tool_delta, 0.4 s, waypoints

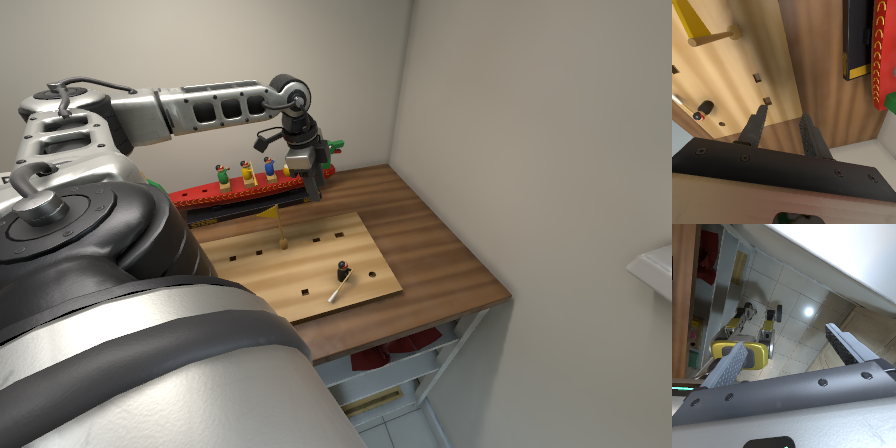R 318 76 -100, 0 100 0, 83 0 -56, 110. L -42 340 508, 19 98 8, 18 -12 98, 46. Base. Head 52 42. Camera 481, 0 66 75, 100 0 0

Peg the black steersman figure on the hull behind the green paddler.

R500500500 L432377516515514549500 B500500500
